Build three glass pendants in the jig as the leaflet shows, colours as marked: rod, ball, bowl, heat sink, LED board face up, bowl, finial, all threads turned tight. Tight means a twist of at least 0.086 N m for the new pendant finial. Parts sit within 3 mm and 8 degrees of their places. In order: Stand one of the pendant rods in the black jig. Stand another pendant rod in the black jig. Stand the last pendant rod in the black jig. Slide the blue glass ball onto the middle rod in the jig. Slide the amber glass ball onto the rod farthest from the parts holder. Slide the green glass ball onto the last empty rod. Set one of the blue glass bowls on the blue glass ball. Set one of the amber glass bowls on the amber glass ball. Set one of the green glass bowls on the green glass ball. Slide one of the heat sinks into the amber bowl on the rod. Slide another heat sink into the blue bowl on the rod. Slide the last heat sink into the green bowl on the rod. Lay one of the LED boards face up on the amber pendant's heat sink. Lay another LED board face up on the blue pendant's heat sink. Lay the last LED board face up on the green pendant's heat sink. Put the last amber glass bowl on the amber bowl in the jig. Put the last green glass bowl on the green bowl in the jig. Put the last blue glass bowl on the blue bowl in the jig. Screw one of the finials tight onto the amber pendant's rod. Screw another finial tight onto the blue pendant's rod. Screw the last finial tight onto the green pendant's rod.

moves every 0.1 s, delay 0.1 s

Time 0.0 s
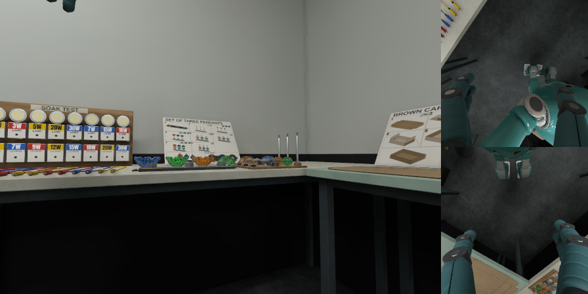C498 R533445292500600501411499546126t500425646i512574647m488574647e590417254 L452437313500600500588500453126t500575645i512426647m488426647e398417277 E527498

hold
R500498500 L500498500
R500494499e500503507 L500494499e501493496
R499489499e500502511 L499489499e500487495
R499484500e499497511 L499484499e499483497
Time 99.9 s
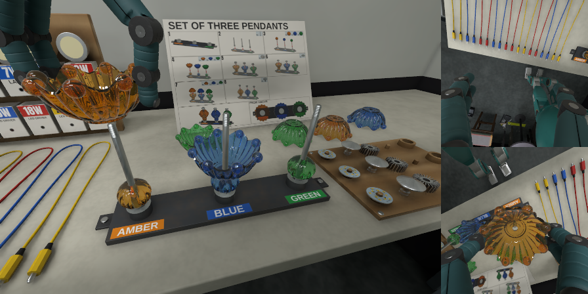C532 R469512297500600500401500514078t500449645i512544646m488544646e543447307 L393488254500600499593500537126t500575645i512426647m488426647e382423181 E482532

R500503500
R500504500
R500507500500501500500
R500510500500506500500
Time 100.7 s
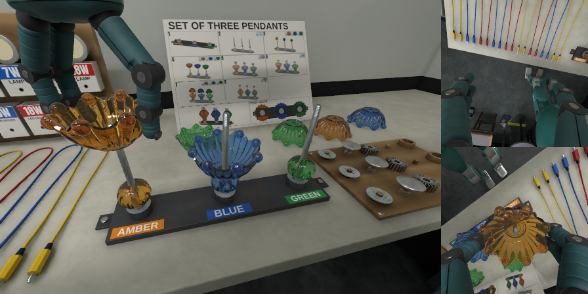C532 R469521297500600500406500535078t500449645i512544646m488544646e542451308 L393488254500600499593500537126t500575645i512426647m488426647e382423181 E482532

R500527500500531500500e496509500
R500524500501529500500
R501523499500525500500
R500515500500515500500
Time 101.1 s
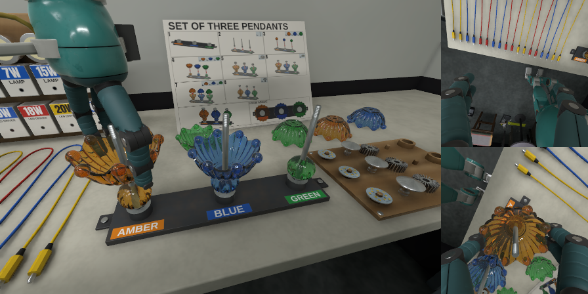C532 R469533297500600500430500572078t500449645i512544646m488544646e541456308 L393488254500600499593500537126t500575645i512426647m488426647e382423181 E482532

R500511500500507500500
hold
hold
R500500500
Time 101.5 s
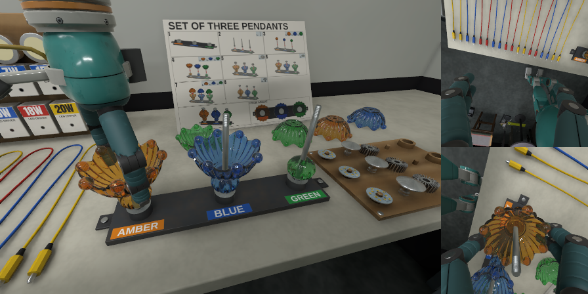C532 R469537297500600500438500579078t500449645i512544646m488544646e540459308 L393488254500600499593500537126t500575645i512426647m488426647e382423181 E482532

R500500500
Rt500510500i500490499m500490499
Rt500503500i500497500m500497500
Rt500499500i500501500m500501500
Rt500498500i500502500m500502500
Rt500497500i500503500m500503500
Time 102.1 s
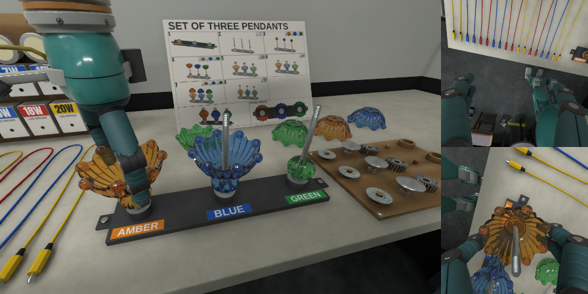C532 R469537297500600500438500579081t500447645i512546646m488546646e540459308 L393488254500600499593500537126t500575645i512426647m488426647e382423181 E482532

Rt500497500i500504500m500504500
Rt500490500i500514500m500514500
Rt500490500i500514500m500515500
Rt500493500m500511500
hold
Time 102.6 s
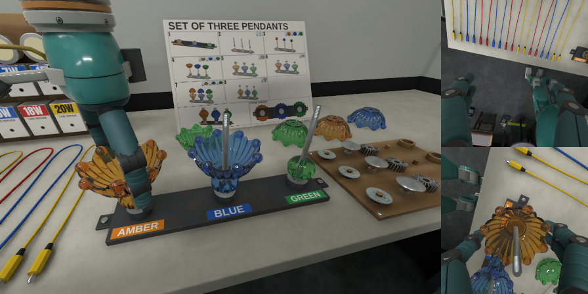C532 R469537297500600500438500578102t500439645i512557647m488558647e540459308 L393488254500600499593500537126t500575645i512426647m488426647e382423181 E482532

hold
Rt500501500
hold
hold
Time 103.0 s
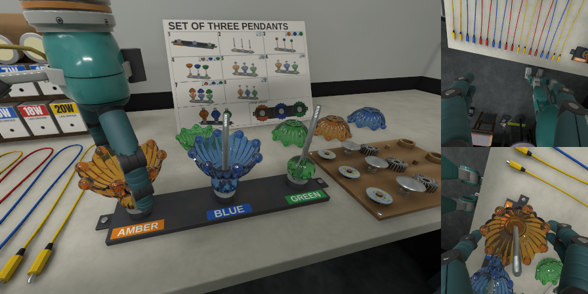C532 R469537297500600500438500579107t500437645i512562646m488562647e540459308 L393488254500600499593500537126t500575645i512426647m488426647e382423181 E482532

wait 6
R500490500
R501479502500499500500
R504468512500495500500
R509465524500490500500
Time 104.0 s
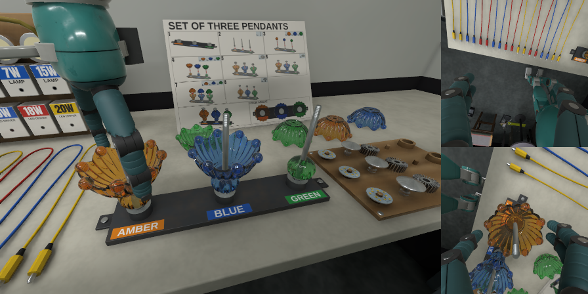C532 R470531297500600500437500577107t500437645i512562646m488562647e541456308 L393488254500600499593500537126t500575645i512426647m488426647e382423181 E482532

R514478539500483500500
R518497550500478500500e519502503
R520509555500476500500e517509504
R520513556500475500500e514512503
